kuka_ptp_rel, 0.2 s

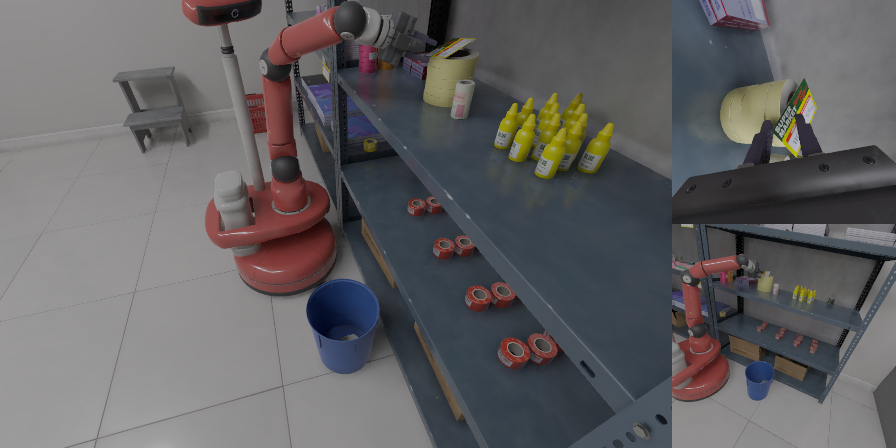R joints 95 -4 36 75 59 68 32, 457 -282 946, 93 -4 -37, 37 -2 93, 32. Torso joints 69. Camera -3 -1126 1172, 17 73 -66, 97 -26 -4

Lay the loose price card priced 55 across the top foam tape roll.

PTP_REL {A1 -1.51, A2 2.70, A3 2.30, A4 -5.19, A5 -8.66, A6 2.29, A7 6.06}
